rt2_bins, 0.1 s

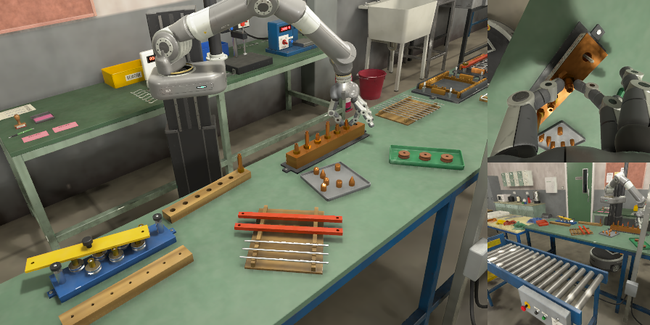R 109 662 91, 2 9 -100, 34 94 9, 15, tips 0 -20 174, 30 97 176, 0 18 177, -30 99 175. Base. Camera 1590 191 801, -87 2 -50, 7 99 -9

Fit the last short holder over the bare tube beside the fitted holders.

0 129 127 138 128 128 128 225 128 128 128 128 128 128 128 128 128 128 128 128 128 128 128
